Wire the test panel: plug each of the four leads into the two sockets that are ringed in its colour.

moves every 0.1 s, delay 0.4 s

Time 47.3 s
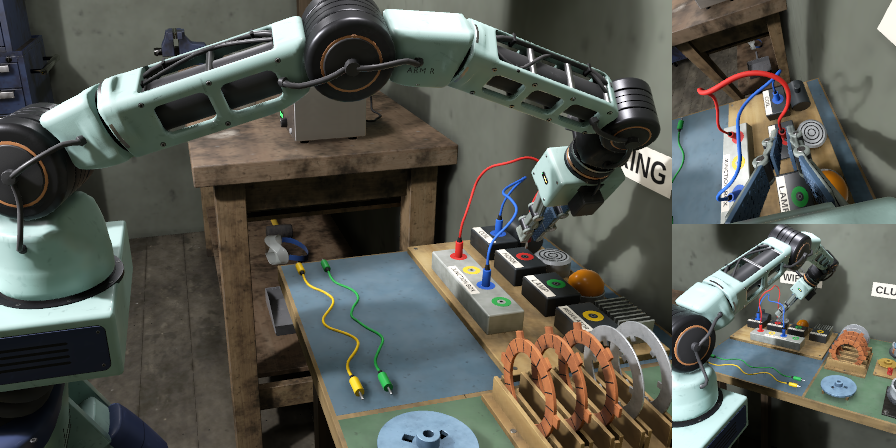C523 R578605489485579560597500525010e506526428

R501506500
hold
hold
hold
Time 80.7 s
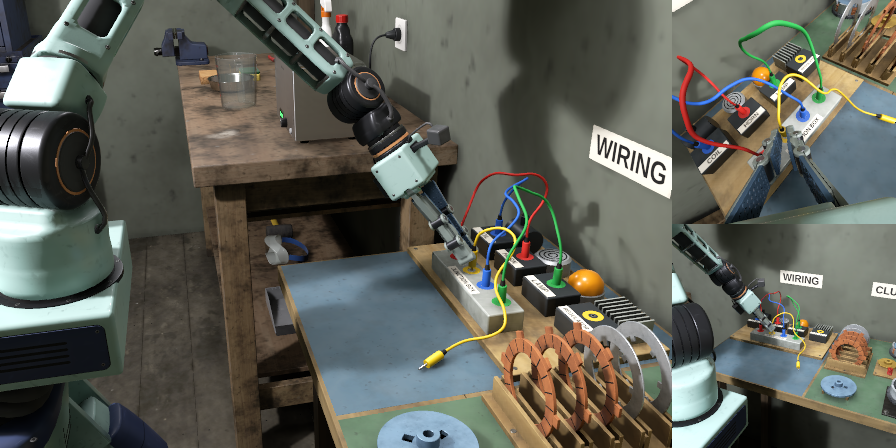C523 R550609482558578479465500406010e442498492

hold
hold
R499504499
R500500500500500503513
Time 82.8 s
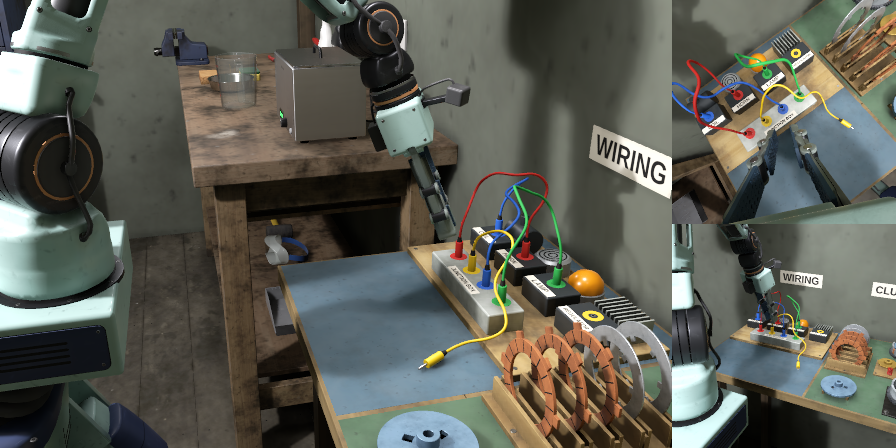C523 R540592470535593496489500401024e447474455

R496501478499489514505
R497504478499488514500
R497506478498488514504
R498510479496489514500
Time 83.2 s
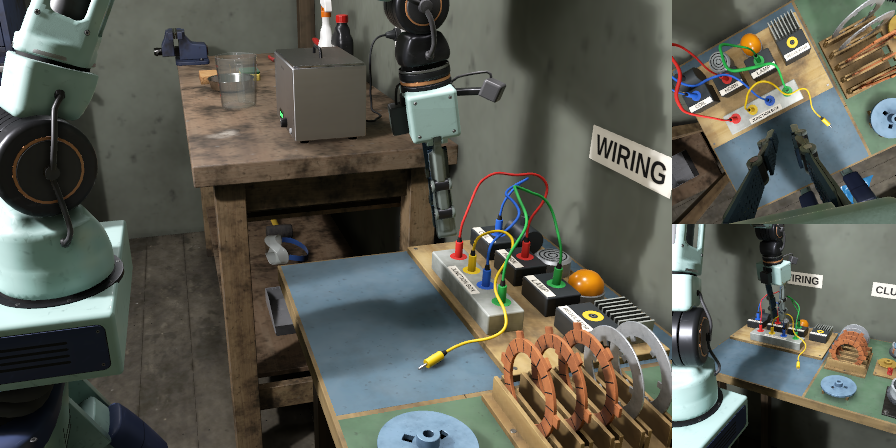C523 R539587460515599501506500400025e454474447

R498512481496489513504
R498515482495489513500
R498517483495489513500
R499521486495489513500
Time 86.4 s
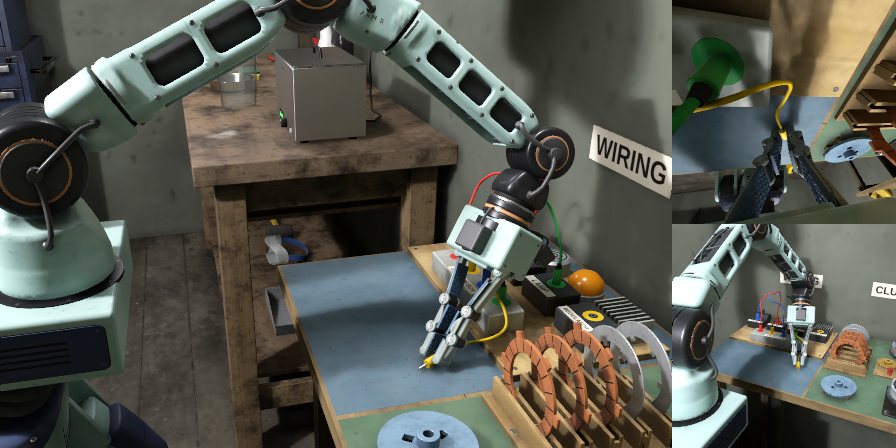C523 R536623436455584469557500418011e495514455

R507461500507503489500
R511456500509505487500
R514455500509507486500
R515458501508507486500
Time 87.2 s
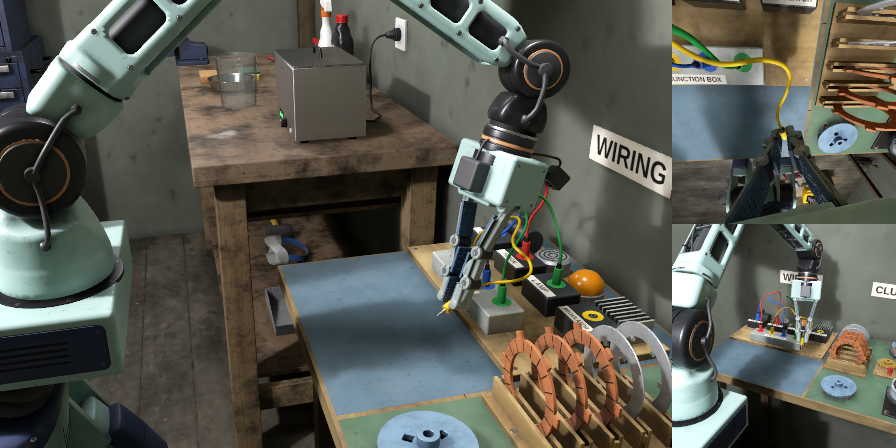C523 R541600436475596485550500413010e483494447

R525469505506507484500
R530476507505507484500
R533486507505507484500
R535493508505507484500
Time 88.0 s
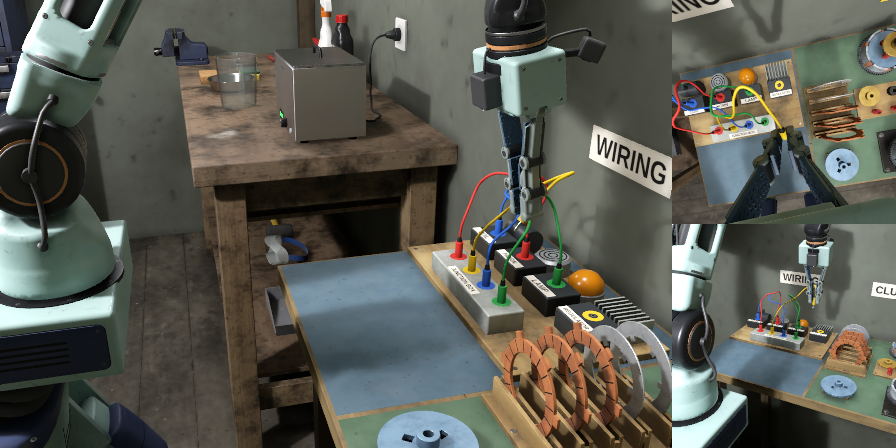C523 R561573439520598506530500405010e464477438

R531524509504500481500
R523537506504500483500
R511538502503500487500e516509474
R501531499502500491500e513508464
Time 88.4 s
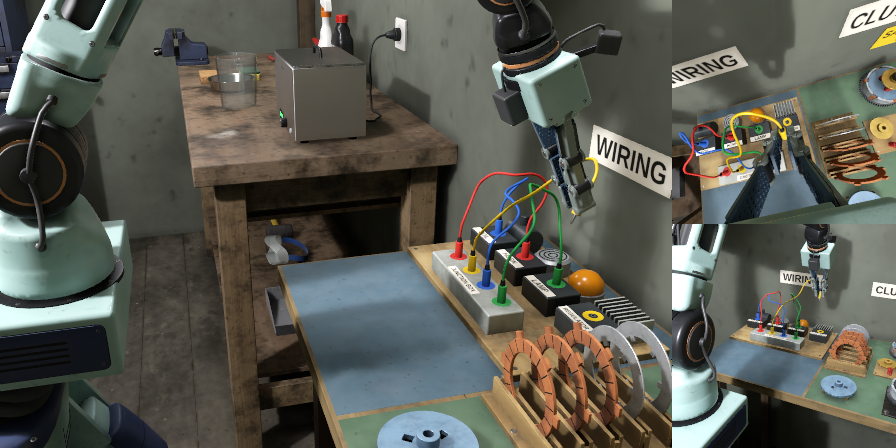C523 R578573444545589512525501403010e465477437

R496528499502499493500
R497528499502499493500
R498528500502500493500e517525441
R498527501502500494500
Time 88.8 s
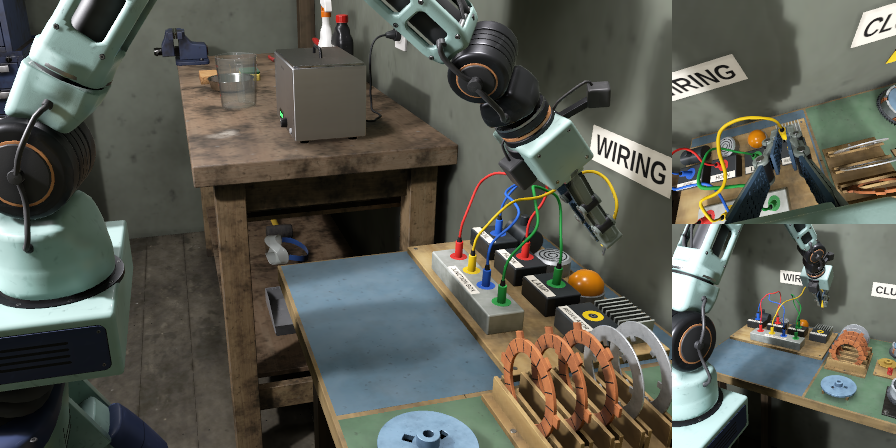C523 R586587446563576516525500403010e471481430

R499520501
R500513502501499499500
R500508501
R500505500
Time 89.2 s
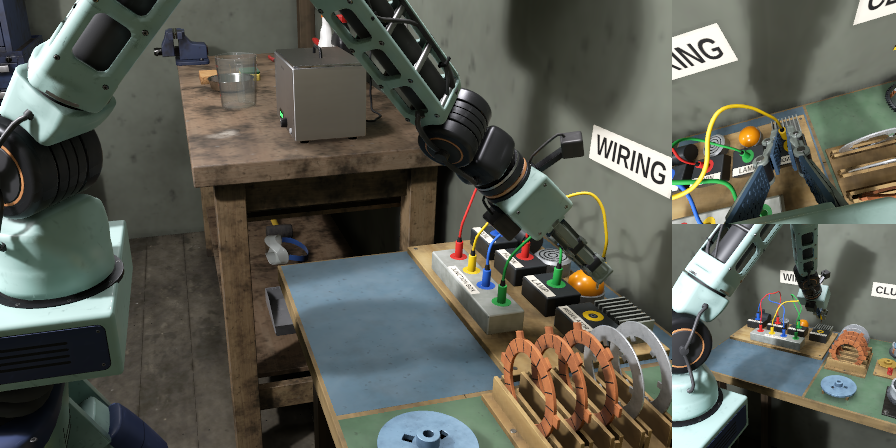C523 R585599445571569517524499403010e478488409

hold
hold
hold
hold
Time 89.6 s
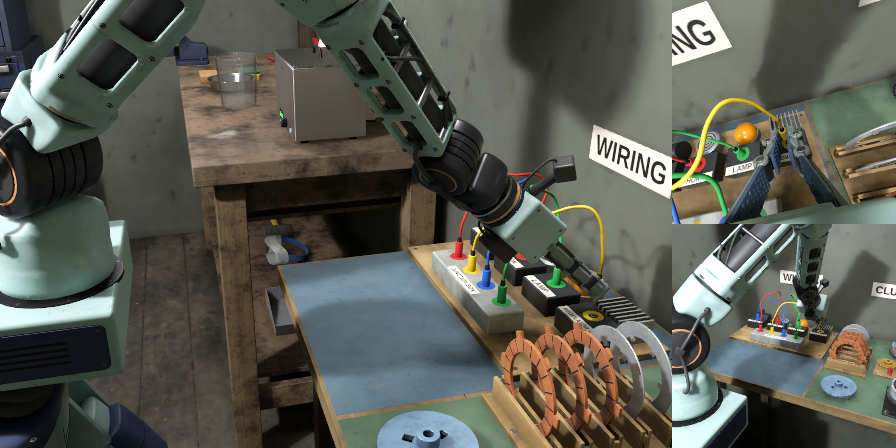C523 R585605445572567519525500403010e482495400

R500504500
R500508499
R501510499
R500510499
R500507500
hold
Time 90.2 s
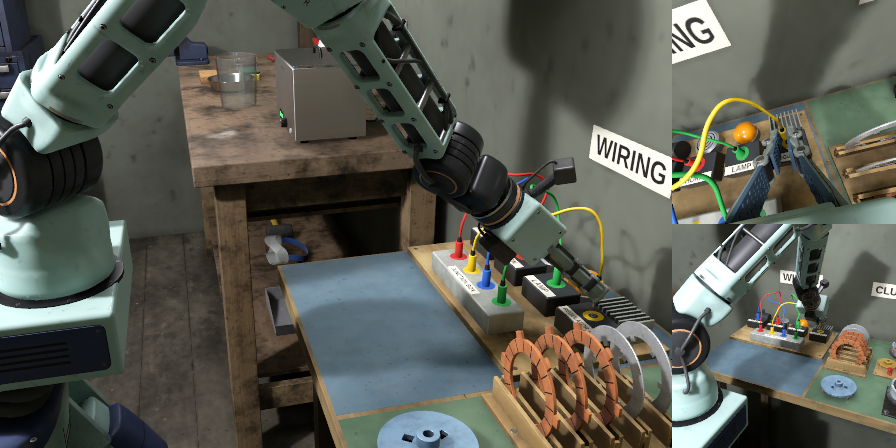C523 R584606445572567519525500403010e483495400

R500502500500500500500
hold
hold
R499506500
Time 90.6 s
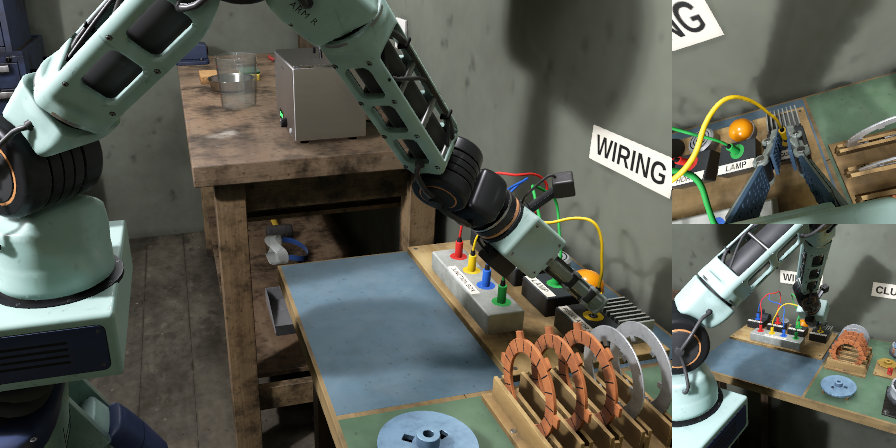C523 R585609445572567519525500403010e485499398

R499511500
R499515500
R498515500
R498515500
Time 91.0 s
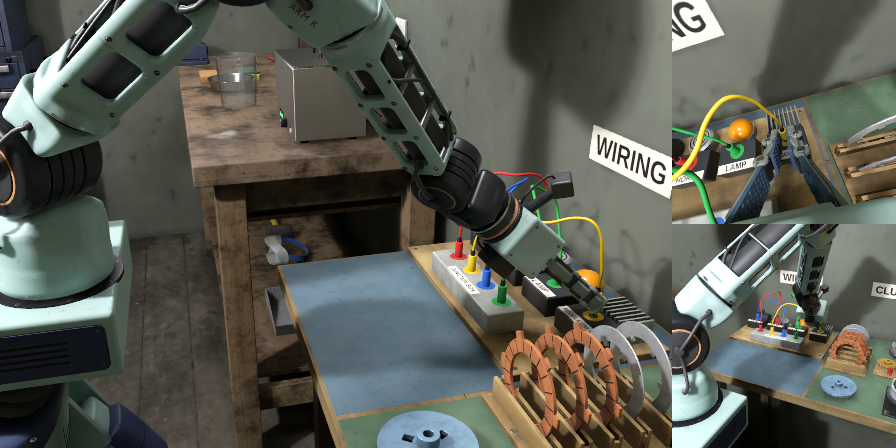C523 R585609445572567519525500403010e485499398

hold
hold
R499505500
R500500500500500503513
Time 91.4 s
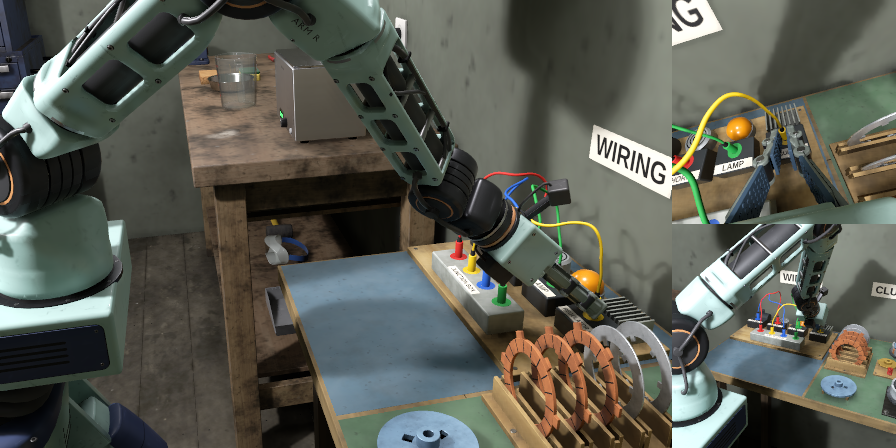C523 R585612445573565519525500403010e487502396

R500499500
hold
hold
R499498499
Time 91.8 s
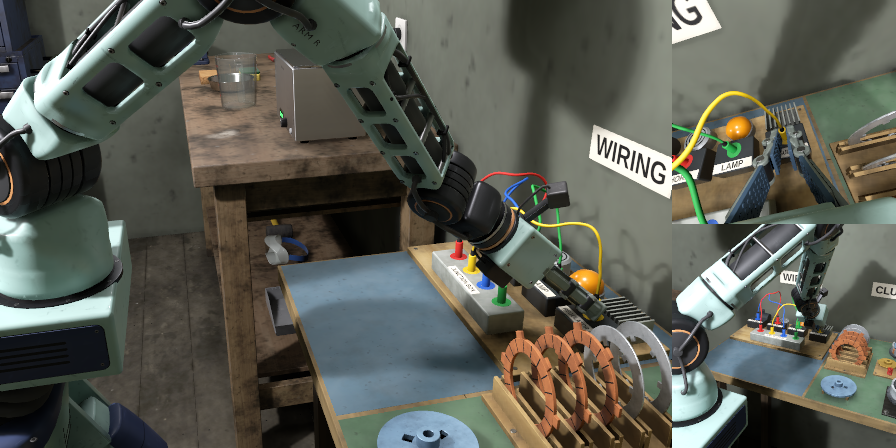C523 R585612445573566519525500403010e487502396

R491490497e491491496
R481481495e480480496
R474470494499500502500e470468505
R473463494499500504500e462459517
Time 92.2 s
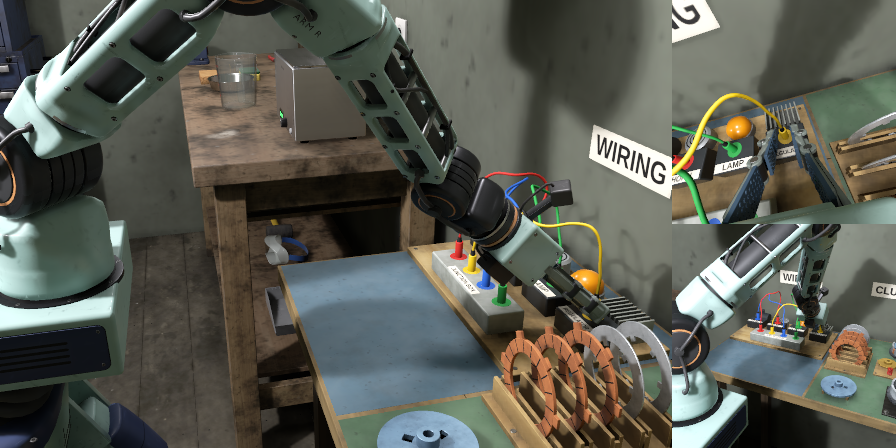C523 R585612445572567519525500403024e486500397

R476458495499500506500
R480457495498500507500
R485459498498500507500
R488461498499500506500
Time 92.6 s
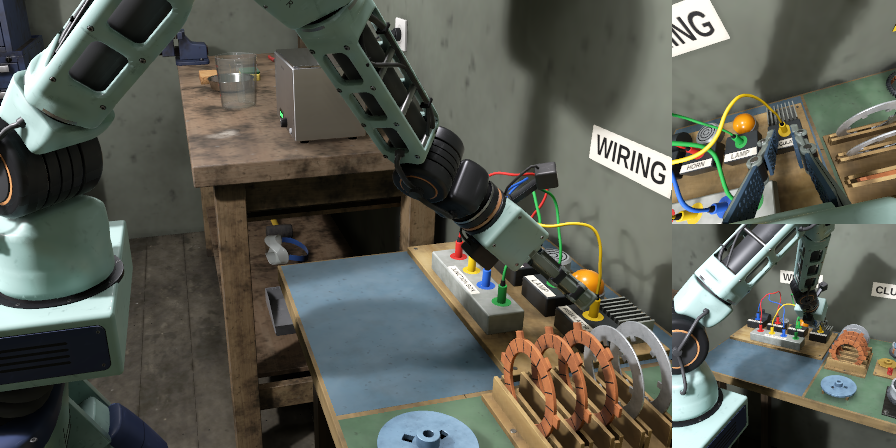C523 R577604443571568518525500403024e478492397

R488460498499500506511e467483539
R482459495498500507500
R478461493497500508524
R478467494498500507500
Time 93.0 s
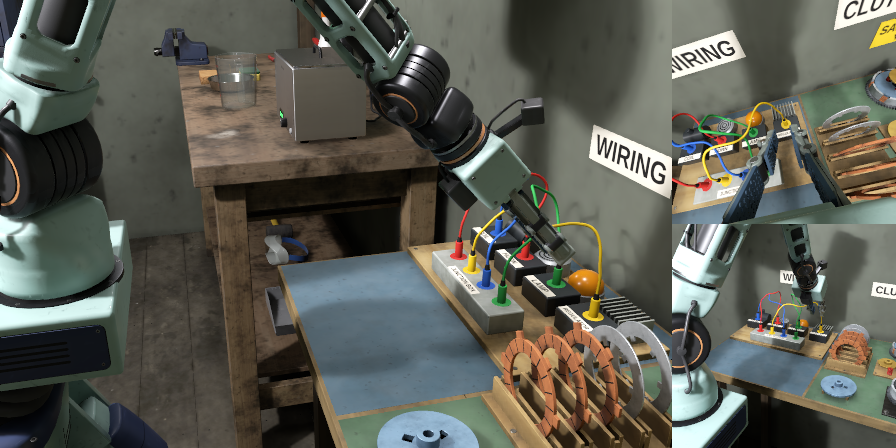C523 R568586441565574516525500403024e460475415

R483479495499501505500
R491490497
hold
hold
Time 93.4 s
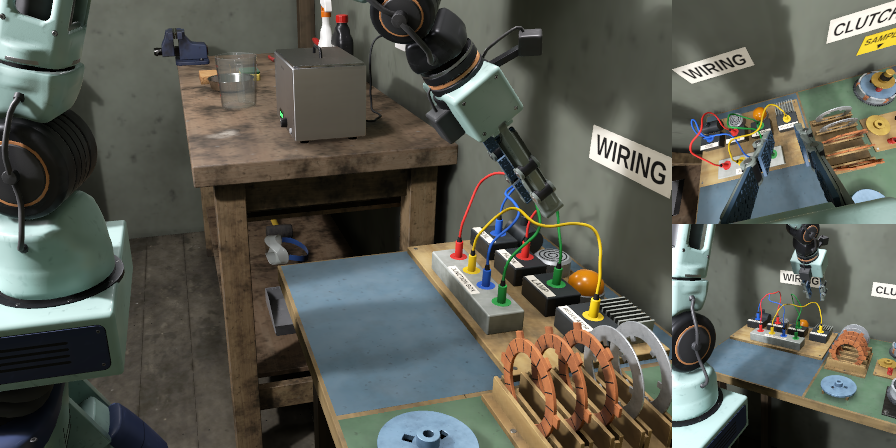C523 R561568439558580515525500403041e445468427

hold
hold
hold
hold
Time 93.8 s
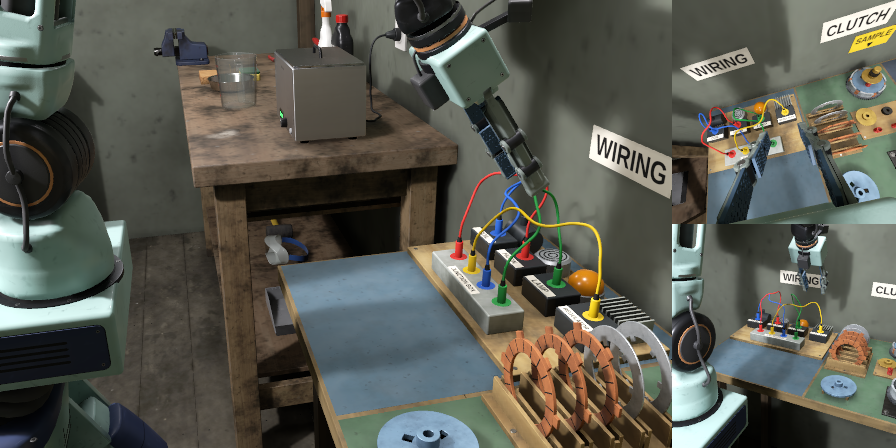C523 R556563438554583514524500403050e439467427

hold
hold
hold
hold
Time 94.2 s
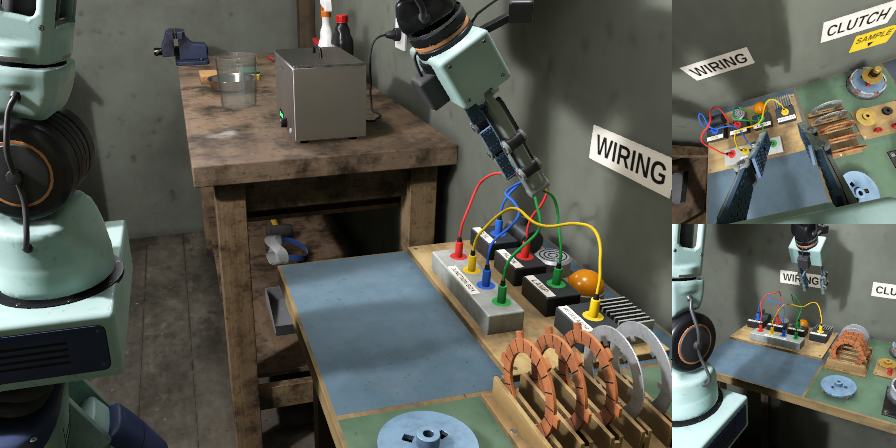C523 R556563438554583514525500403050e439467427

hold
hold
hold
hold
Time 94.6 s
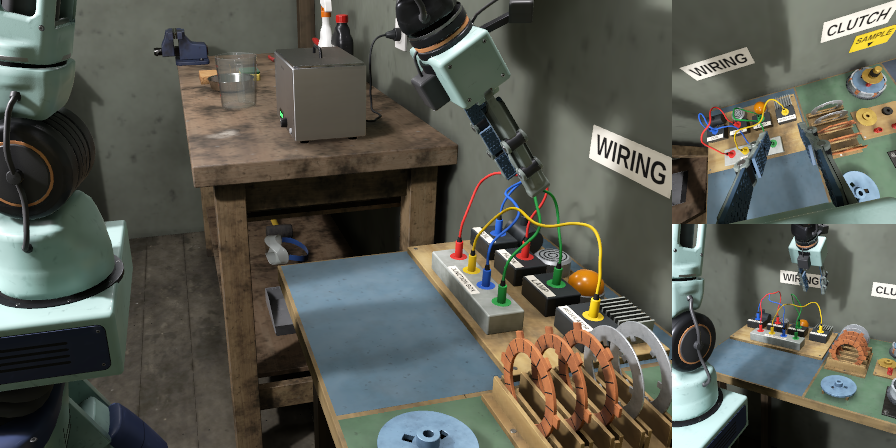C523 R556563438554583514525500403050e439467427

done
